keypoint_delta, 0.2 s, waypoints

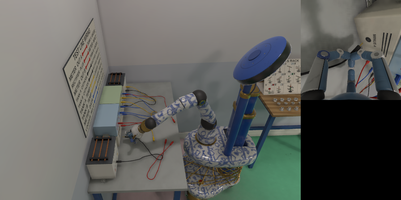R -177 1103 979, -60 76 26, -37 -55 75, 0, tips 0 -9 133, 6 3 130, -7 6 133. Base. Camera 1134, -2 63 78, 100 3 0

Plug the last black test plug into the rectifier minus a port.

R500500500498497503501502496t500511492i491495493m515490487 B500500500
